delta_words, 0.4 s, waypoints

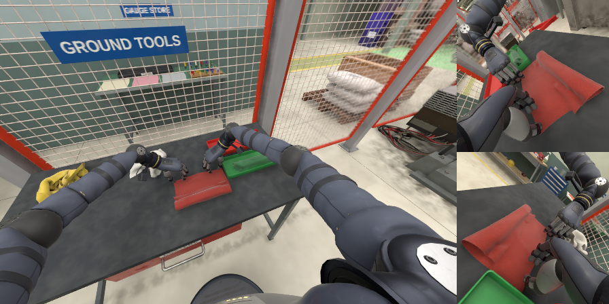R -69 603 480, -1 100 -1, -89 -2 -45, 28, tips 15 25 124, 21 68 125, 4 68 125, -12 68 122, -28 70 109. L -237 604 419, 2 100 1, -96 2 -29, 27, tips 15 -26 124, 21 -68 125, 4 -68 125, -12 -68 122, -28 -70 109. Base. Head -15 45. Camera 1479, 0 71 71, 100 0 0

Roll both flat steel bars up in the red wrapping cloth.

R down 8 tipaway 0 open 1t500500500i500500500m500501500r500500500 L down 9 tipaway 0 open 1t500500500i500499500m500500500r500500500l500500500 B500500500 E500500
